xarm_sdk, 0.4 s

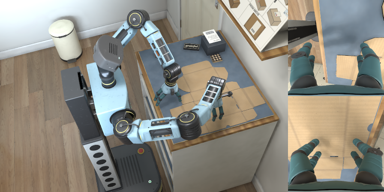R 541 -120 52, 0 0 -100, 1 -100 0, 80, tips 19 -48 131, 19 48 131, -19 48 131, -19 -48 131. L 337 26 60, -14 0 -99, 99 1 -14, 112, tips 19 66 131, 19 -66 131, -19 -66 131, -19 66 131. Base. Camera 70 -973 1422, 9 61 -78, 96 -26 -10
right.set_servo_cartesian([541.0, -120.3, 51.8, -180.0, 0.2, 0.8])
right.set_gripper_position(609)
right.move_thumb(18.6, -48.1, 131.2)
right.move_index(18.6, 48.1, 130.9)
right.move_middle(-18.6, 48.1, 130.9)
right.move_ring(-18.6, -48.3, 131.2)
left.set_servo_cartesian([337.2, 26.2, 60.1, -171.7, -0.1, 90.4])
left.set_gripper_position(850)
left.move_thumb(18.6, 66.1, 131.0)
left.move_index(18.6, -66.1, 131.0)
left.move_middle(-18.6, -66.1, 131.0)
left.move_ring(-18.6, 66.1, 131.0)
base.move(0.0, 0.0, 0.0)

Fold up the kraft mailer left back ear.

right.set_servo_cartesian([541.4, -119.9, 42.6, -180.0, 0.2, 0.8])
right.set_gripper_position(610)
right.move_thumb(18.6, -48.3, 130.4)
right.move_index(18.6, 47.6, 130.7)
right.move_middle(-18.6, 47.6, 130.7)
right.move_ring(-18.6, -48.5, 130.7)
left.set_servo_cartesian([337.8, 26.8, 49.2, -172.3, -0.2, 90.4])
